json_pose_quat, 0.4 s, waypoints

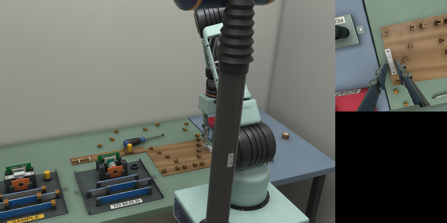R 493 -163 55, 0 0 -100, -8 100 0, 29. Base. Camera -694 529 803, 83 -36 -43, -38 -92 3
{"arm": {"position": [0.493, -0.163, 0.055], "rotation": [0.001, -0.038, 0.999, 0.000], "gripper": 0.029}, "base": [0.000, 0.000, 0.000]}

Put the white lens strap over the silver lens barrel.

{"arm": {"position": [0.493, -0.163, 0.027], "rotation": [0.001, -0.039, 0.999, 0.000]}}
